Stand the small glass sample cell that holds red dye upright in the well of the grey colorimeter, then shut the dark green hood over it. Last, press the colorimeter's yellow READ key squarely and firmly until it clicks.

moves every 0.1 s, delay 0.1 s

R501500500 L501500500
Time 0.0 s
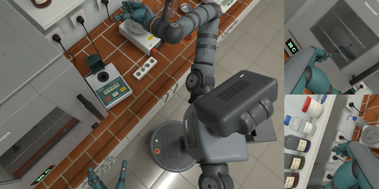C570 R477628375401508515517541590096t515488623i521606624m504606625r487607622l472604602e562640385 L469669243479501598598505521096t515512623i521394624m504394625r487393622l472396602e558671164

hold
Ri501500500r500489501l500498501
Ri502500500m501500500r500458494l502476507
Rm502500500r502436467l506446496
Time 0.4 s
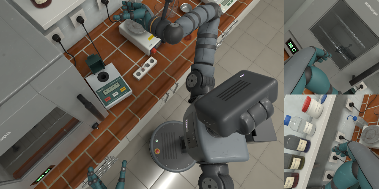C570 R477628375401508515517541590096t515488623i521606624m504606625r487605622l472604602e562640385 L469669243479501598598505521096t515512623i521394624m504394625r487393622l472396602e558671164

Rm502500500r503447447l507438468
Ri501500500r502475452l504460454
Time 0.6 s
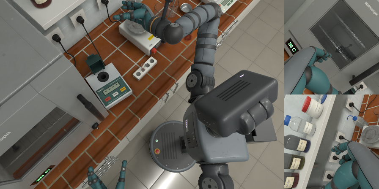C570 R477628375401508515517541590096t515488623i523605624m505606625r488565615l474579609e562640385 L469669243479501598598505521096t515512623i521394624m504394625r487393622l472396602e558671164

hold
R502499500l501500485
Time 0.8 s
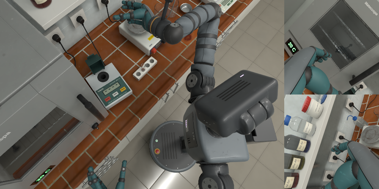C570 R477628375401508515517541590096t515488623i523606624m506606625r490539574l478538578e562640385 L469669243479501598598505521096t515512623i521394624m504394625r487393622l472396602e558671164

Ri500498501r500500498l501500494
R501500500501497498500t500506501i500491501m500494500l501500496
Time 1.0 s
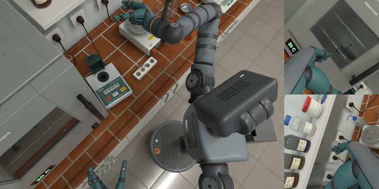C570 R477628375401508515517541590096t515488623i524605624m506606625r490540567l478539564e563640385 L469669243479501598598505521096t515512623i521394624m504394625r487393622l472396602e558671164

R499501500503493495500t500511501i500486501m500488500
R497502502504489492500t500511501i500488500m500488500
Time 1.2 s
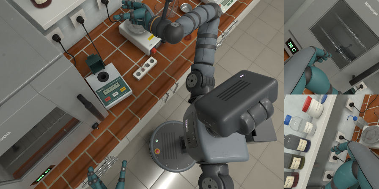C570 R477628375401509513516540590096t515489623i524603625m506605625r490540567l479539561e563641386 L469669243479501598598505521096t515512623i521394624m504394625r487393622l472396602e558671164

R497503502504487490500t500512500i500490499m500488500
R498504503505487489500t500512500i500496500m500488500
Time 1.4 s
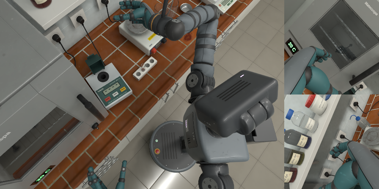C570 R476629374401515505510536593082t515497624i524592626m506596625r490540567l479539560e562645387 L469669243479501598598505521096t515512623i521394624m504394625r487393622l472396602e558671164

R498505503506486489500t500506500i500495500m500495500
R499506503506486489500t500505500i500496500m500495500
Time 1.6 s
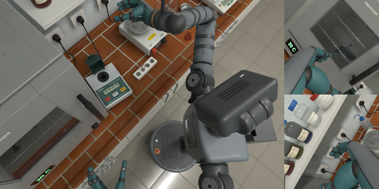C570 R475630375403523496504532595070t515504624i523588625m506589625r490540567l479539560e561648388 L469669243479501598598505521096t515512623i521394624m504394625r487393622l472396602e558671164

R500507503506487489500t500505500i500496500m500499500r500500499
R502509504507487489500t500512500i500494500m500495499r500500497l500500498e495512504
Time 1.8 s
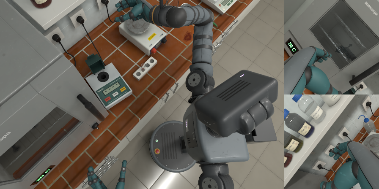C570 R475632375406531487496528596064t515507624i523586625m506587625r490540567l479539560e560653390 L469669243479501598598505521096t515512623i521394624m504394625r487393622l472396602e558671164

R503511504507487489500t500503500i500498500m500498500r500500499l501500500e500509503
R504512505507487489500t500498500i500501500m500499500l500500501e505508501 Le499500500
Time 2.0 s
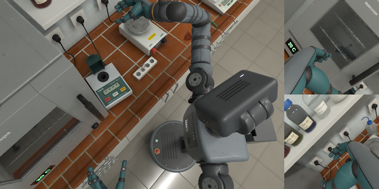C570 R475634376411540479488523597058t515511624i523583625m506585625r490540566l479539559e559656390 L469669243479501598598505520096t515512623i521394624m504394625r487393622l472396602e558671164

R505514506507487489500r500500501l500500501
R507517506508487490500
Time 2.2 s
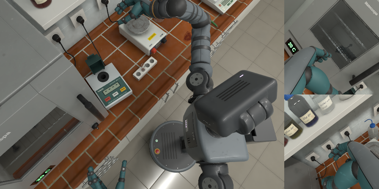C570 R476637377417549473480520596055t515513624i523582625m506584625r490540565l479539559e560658390 L469669243479501598598505520096t515512623i521394624m504394625r487393622l472396602e558671164

R508519506508487490500 L502500500
R510522506508487490500
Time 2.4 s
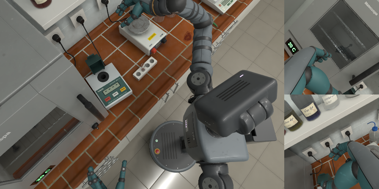C570 R477641378424557468472516595059t515510624i523584625m506584625r490540566l478539560e563658390 L469669243479501598598505520096t515512623i521394624m504394625r487393622l472396602e558671164

R511526506509487491500
R513529506509486492500
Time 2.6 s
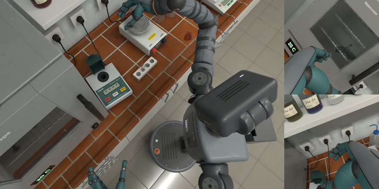C570 R479646379432564464463512592059t515510624i523584625m506584625r490540566l478539560e568658389 L470669243479501598598505520096t515512623i521394624m504394625r487393622l472396602e558671164

R515533506508485492500
R518538507508485493500
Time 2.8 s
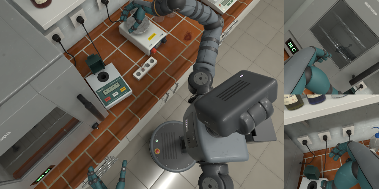C570 R481651380438569463457509590059t515510624i523584625m506584625r490540566l478539560e575659388 L470669243479501598598505520096t515512623i521394624m504394625r487393622l472396602e558671164

R520543507508485494500
R521546505507485496500
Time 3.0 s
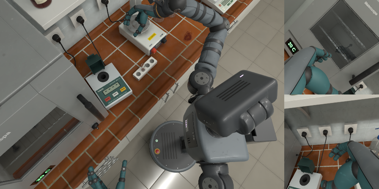C570 R486662383449576460445506583059t515510624i523584625m506584625r490540566l478539560e581661386 L470669243479501598598505520096t515512623i521394624m504394625r487393622l472396602e558671164

R522547503505485498500
R521548501504485499500
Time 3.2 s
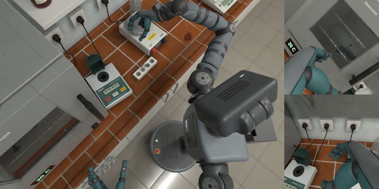C570 R490672384456579459435504576059t515510624i523584625m506584625r490540566l478539560e589664383 L470669243479501598598505520096t515512623i521394624m504394625r487393622l472396602e558671164

R520550499502486500500e519525485
R517550495500487502500
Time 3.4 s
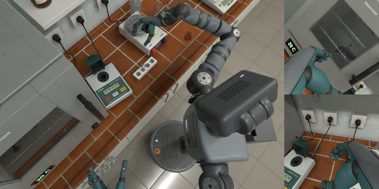C570 R495683384461581456427502568059t515510624i523584625m506584625r490540566l478539560e594668379 L470669243479501598598505520096t515512623i521394624m504394625r487393622l472396602e558671164

R514549492498487503500
R510544490498489502500
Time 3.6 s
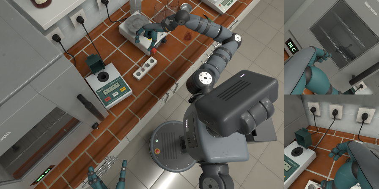C570 R499694383464580452421501561059t515510624i523584625m506584625r490540566l478539560e598674376 L470669243479501598598505520096t515512623i521394624m504394625r487393622l472396602e557671164

R505534490498491502500
R503521492498494502500
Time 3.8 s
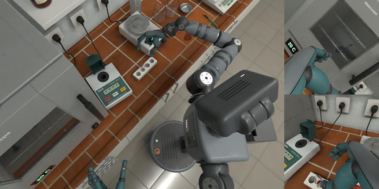C570 R501702382466578448416500555059t515510624i523584625m506584625r490540566l478539560e600679374 L470669243479501598598505520096t515512623i521394624m504394625r487393622l472396602e557671164

R502508496
hold
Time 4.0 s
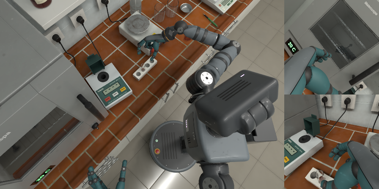C570 R501709379468576444413500549059t515510624i523584625m506584625r490540566l478539560e600682373 L470669243479501598598505521096t515512623i521394624m504394625r487393622l472396602e557671164

hold
hold
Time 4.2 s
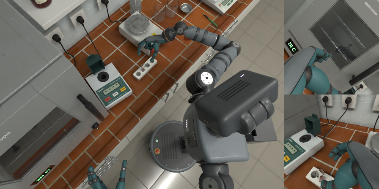C570 R501710379468576444413500549059t515510624i523584625m506584625r490540566l478539560e600682372 L470669243479501598598505521096t515512623i521394624m504394625r487393622l472396602e557671164

hold
hold
R502499500
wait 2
R501501499t500501500i500499500
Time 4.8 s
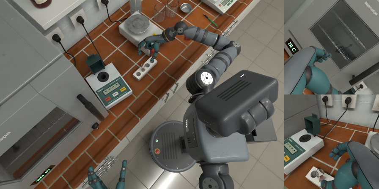C570 R502710379468577444413500549059t515510624i523584625m506584625r490540566l478539560e601682372 L470669243479501598598505521096t515512623i521394624m504394625r487393622l472396602e557671164

R499508494t500506500i500495500m500495500
R496515489
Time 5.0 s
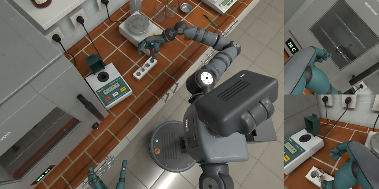C570 R502710379468577444413500549059t515510624i523584625m506584625r490540566l478539560e601682372 L470669243479501598598505521096t515512623i521394624m504394625r487393622l472396602e557671164

R495518487i500495500m500495500e499506499
R495519488500500500500t500504500i500495500m500495500
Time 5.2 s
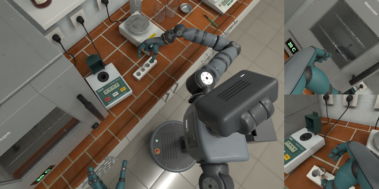C570 R501713377468577444413500549052t515514624i523580625m506580625r490540566l478539560e601682372 L470669243479501598598505521096t515512623i521394624m504394625r487393622l472396602e557671164

R496518489t500504500i500495500m500495500
R497515489i500495500m500495500
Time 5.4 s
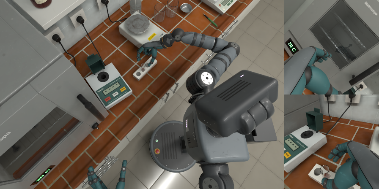C570 R499718374468577444413500549047t515516624i523578625m506578625r490540566l478539560e600684372 L470669243479501598598505521096t515512623i521394624m504394625r487393622l472396602e557671164

R499509493t500504500i500495500m500495500
Rt500504500i500495500m500495500
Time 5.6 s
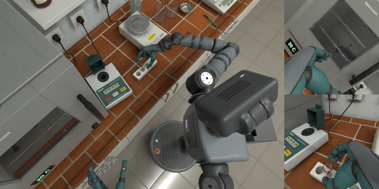C570 R498721372469576444413500549042t515518624i523575625m506575625r490540566l478539560e600684372 L470669243479501598598505521096t515512623i521394624m504394625r487393622l472396602e557671164

R501500500t500504500i500495500m500495500
Rt500504500i500495500m500495500
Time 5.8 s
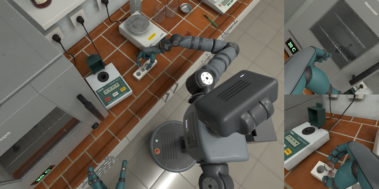C570 R498722371468577444413500549037t515520624i523572625m506572625r490540566l478539560e600684372 L470669243479501598598505521096t515512623i521394624m504394625r487393622l472396602e557671164

Rt500504500i500495500m500495500
Rt500504500i500495500m500495500
